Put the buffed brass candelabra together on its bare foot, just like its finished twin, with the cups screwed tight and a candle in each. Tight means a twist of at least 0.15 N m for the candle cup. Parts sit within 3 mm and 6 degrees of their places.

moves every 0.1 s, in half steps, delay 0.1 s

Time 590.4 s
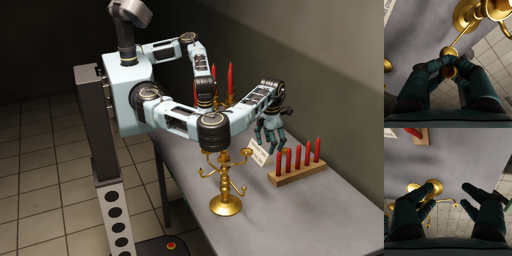C530 R558693548500600500544500410050t519467631i519533631m481533631r481467631e507642492 L503704587499600501461500408000t519505630i519498630m481491630r481509630e490634661

L494544501i500511494m500512495
L496532502t500492496i500513492m500513493r500486493
Lt500491495i500515491m500515492r500484492
Lt499494498i500510495m500510495r500489495
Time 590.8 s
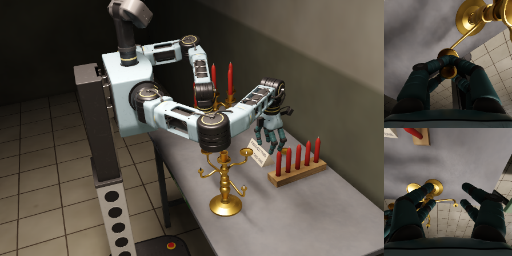C530 R558693548500600500544500410050t519467631i519533631m481533631r481467631e507642492 L502710587499600500469500405000t519505629i519498629m481492630r481509630e490637660

L498500501500500500500t499493497i500512494m500512494r500487494
Lt499494498i500510495m500510496r500489495
hold
hold
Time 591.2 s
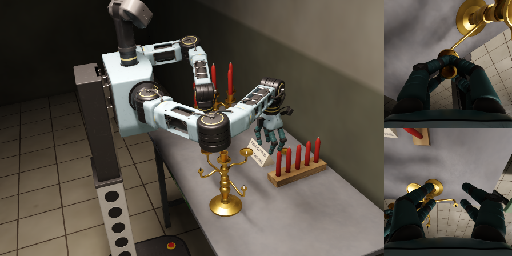C530 R558693548500600500544500410050t519467631i519533631m481533631r481467631e507642492 L502710587499600501469500405000t519505630i519498630m481491630r481509630e490637660

L498504501498500501500
L498510501496500502500
L498516501498500501500
L496518502501500497500
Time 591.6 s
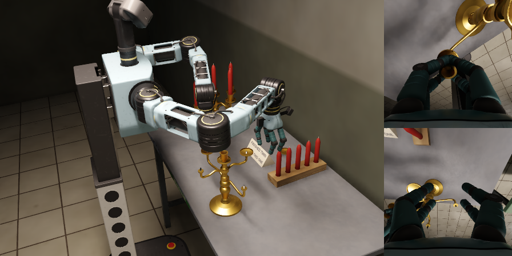C530 R558693548500600500544500410050t519467631i519533631m481533631r481467631e507642492 L503712587499600500469499405000t519505630i519498630m481491630r481509630e490638661

L496514502
hold
hold
Lt499493496i500512493m500512494r500487494
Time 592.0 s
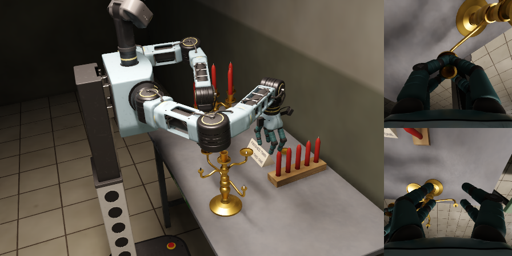C530 R558693548500600500544500410050t519467631i519533631m481533631r481467631e507642492 L503713587500600500469500405000t519505630i519498629m481492630r481509630e491638660

Lt499494497i500510495m500510495r500489495
Lt499493496i500512493m500512494r500487494
L496500502500502500500t499493497i500511494m500511495r500488494
L496500502500518500500
L496500502500542500500t499492496i500513493m500513494r500486493
L496500502500578500500t499493497i500511495m500511495r500488495e500500500
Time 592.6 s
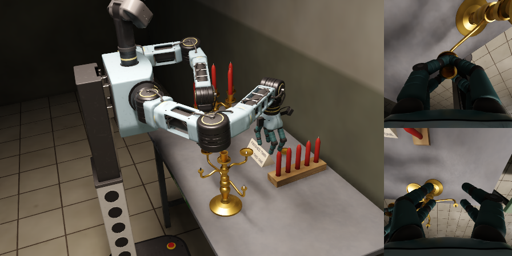C530 R558693548500600500544500410050t519467631i519533631m481533631r481467631e507642492 L503713587500600500462500407000t519505630i519498629m481492630r481509630e491638660

L496500502500610500500t499492496i500513493m500513494r500486493
L496500502500634500500t499491496i500515492m500514493r500484493
L496500502500646500500t499490495i500516491m500515492r500483492e500502500
L496500502500650500500
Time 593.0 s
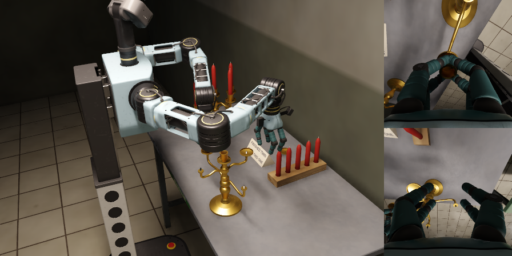C530 R558693548500600500544500410050t519467631i519533631m481533631r481467631e507642492 L502713587500600501415500447000t519505630i519498630m481492630r481509630e491639660

L497500504498650501500
L497500504498650501500
L499500503500650500500e500504500
L499500503500650500500
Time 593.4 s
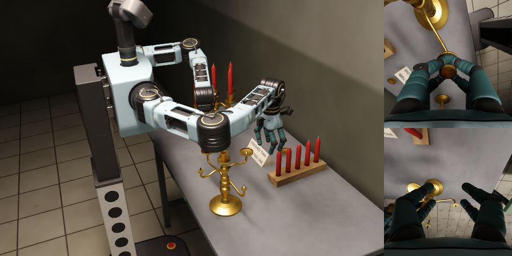C530 R558693548500600500544500410050t519467631i519533631m481533631r481467631e507642492 L502714587500600500403500522000t519505630i519498630m481492629r481509630e491640660

L499500503500650500500
L499500503501650502500e500502500
L499500503501650502500
L499500503500650500500
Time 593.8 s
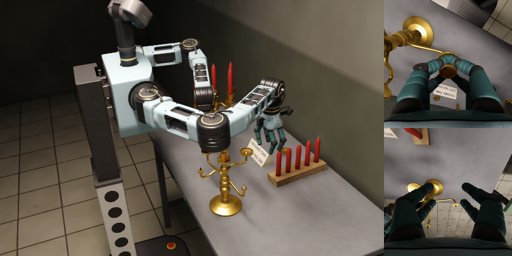C530 R558693548500600500544500410050t519467631i519533631m481533631r481467631e507642492 L502714587500600501447499585000t519505630i519498630m481492629r481509630e491640660

L499500503500650500500e500500500
L499500503500650500500
L499500503500650500500
L500500500500650500500r500484492
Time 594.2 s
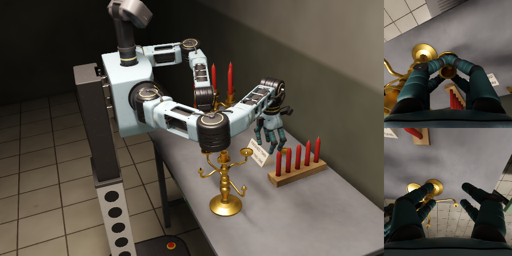C530 R558693548500600500544500410050t519467631i519533631m481533631r481467631e507642492 L502714587500600501523499597000t519504629i519498630m481492629r481508630e491640660

L500500500500650500500e500502500
L500500500500650500500
L500500500500650500500
L498500501501650502500e500500500
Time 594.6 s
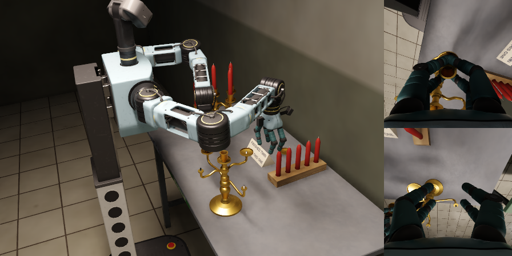C530 R558693549500600500544500410050t519467631i519533631m481533631r481467631e507642492 L502714587500600500586500552000t519504629i519498630m481492629r481508630e491641661

L498500501501650502500
L498500501500650500500
L498500501500650500500
Re501498502 L498500501500650500500e499500498
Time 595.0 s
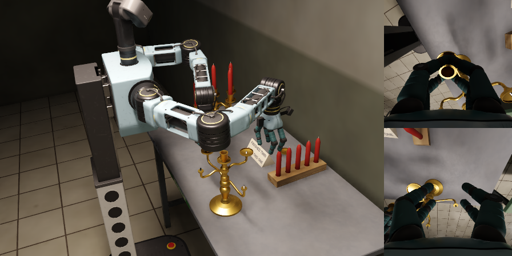C530 R558693548500600500544500410050t519467631i519533631m481533631r481467631e507641492 L503714587500600500597500476000t519504629i519498630m481492630r481508630e491641661

L498498501500650500500
L498498501500650500500
L496498502500644500500e500500500
L496500502500606500500
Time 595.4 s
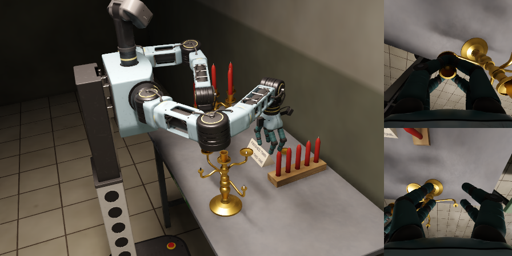C530 R558693548500600500544500410050t519467631i519533631m481533631r481467631e506641492 L503714587500600501551501414000t519504629i519498630m481492630r481509630e491641661

hold
L496498502500528500500
Lt499493496i500513492m500512494r500487493
Lt499494497i500511493m500510495r500489494
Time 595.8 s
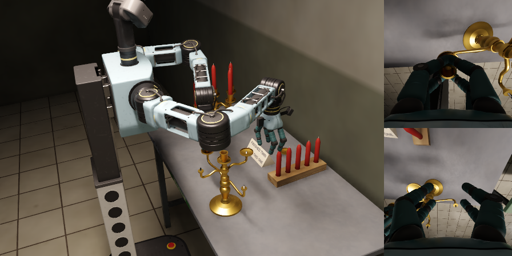C530 R558693548500600500544500410050t519467631i519533631m481533631r481467631e507641492 L503714587500600501526501403000t519505629i519498630m481492630r481509630e491641661

Li500510494r500489495
Lm500510496
L496498502500498500500t500495498i500510495m500509496r500489495
L496498502500496500500t500499499i500504497m500505497r500494497
L496498502500490500500t499507501i500492500m500496500r500503500
L496498502500474500500t499513501i500484501m500490501r500508501
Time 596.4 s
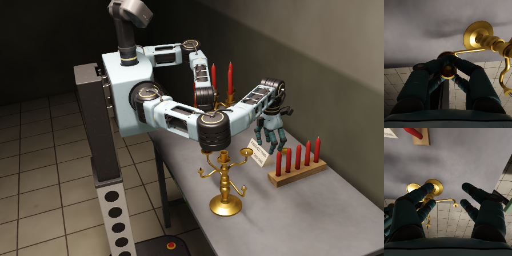C530 R558693548500600500544500410050t519467631i519533631m481533631r481467631e506641492 L503714587500600501526501404000t519505629i519498629m481491630r481510630e491641661

L496498502499452498500t499513501i500483502m500490501r500509501
L496498502499418498500t500509501i500483502m500490502r500509501e500498500
L496500502499386498500t500503500i500492501m500495501r500504500
L498500501500364500500i500498500m500499500r500501500
